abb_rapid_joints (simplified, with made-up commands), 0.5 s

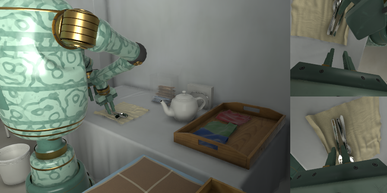R joints 77 -7 -118 84 75 -79 47, 387 85 31, 29 3 -96, 95 -13 28, 17. L joints 46 57 -67 115 90 -83 -13, 379 221 79, 1 -25 -97, -100 0 -1, 28. Torso joints 347. Base. Camera -332 -884 495, 68 66 -31, 69 -72 -5
T_ROB_R: MoveAbsJ [77.2,-7.0,-117.7,84.4,75.3,-78.7,47.4], v10, fine, tool0;
T_ROB_R: g_MoveTo 17.1;
T_ROB_L: MoveAbsJ [46.3,56.9,-67.1,114.7,90.2,-83.3,-13.2], v10, fine, tool0;
T_ROB_L: g_MoveTo 28.4;
Set_torso [347.5];
Set_base [0.0,0.0,0.0];

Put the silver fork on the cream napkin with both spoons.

T_ROB_R: MoveAbsJ [75.5,-7.5,-118.1,81.8,73.9,-77.3,45.8], v30, fine, tool0;
